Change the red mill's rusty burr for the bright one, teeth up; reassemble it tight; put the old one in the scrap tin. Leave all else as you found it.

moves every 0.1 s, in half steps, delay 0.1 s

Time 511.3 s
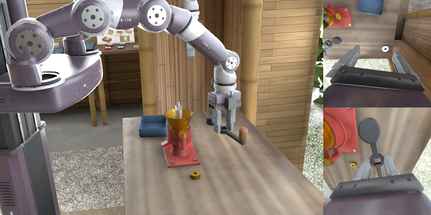C520 R547616492499600500592501538039e493520474 L526560568499600500507500600094e471461554

R496600498
R496576500
R498550500
R498530500
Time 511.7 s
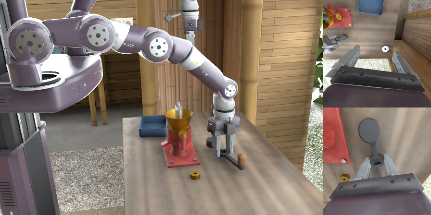C520 R547632492500600500593500538039e492534474 L525560568499600500507500600094e471461554

R498512500
hold
hold
hold
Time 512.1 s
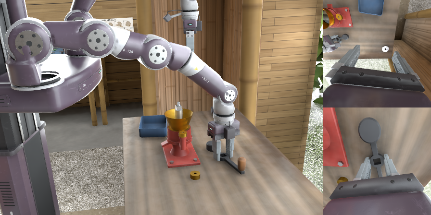C520 R547635492501600500593500538039e492539474 L525560568499600500507500600094e471461554

R496500498500500500510
R496498498500500500519
hold
R496494498
R496486498
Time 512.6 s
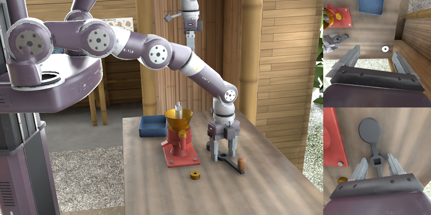C520 R547635492500600500593500538058e492538474 L525560568499600500507500600094e471461554

R498472500502498498500
R498448500502490496500
R500422498504482492500
R496394498506474490500
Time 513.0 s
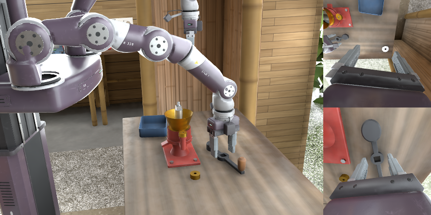C520 R547627492503600501591497542058e493525474 L525560568499600500507500600094e471461554

R486376496508468488464
R458376492510462486500
R428388486510458486500
R400410482510460488500
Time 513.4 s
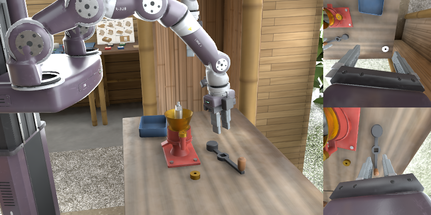C520 R541603491512599509577485562022e485494470 L525560568499600500507500600094e471461554

R384432480512464490500
R376444478512464492500
R380452478512464492500
R400478488512466494500
